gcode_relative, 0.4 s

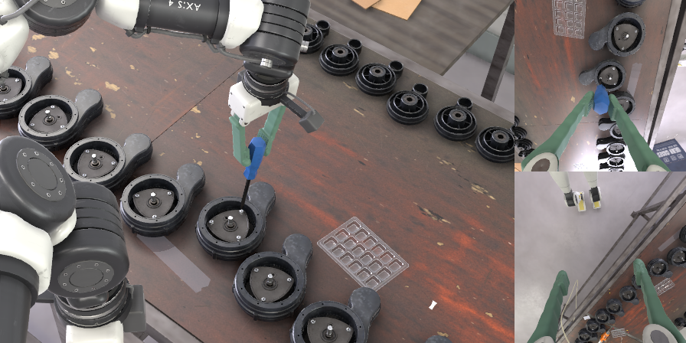R 424 85 406, 0 0 -100, 0 100 0, 124. L 635 560 211, -8 8 -99, -85 -52 3, 23. Camera 503 -343 1241, 10 64 -77, 99 -12 3

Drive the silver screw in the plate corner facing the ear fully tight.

T2 G91 G1 X-2.0 Y-0.9 Z0.3 A2.3 B-4.5 C44.1 S0.0
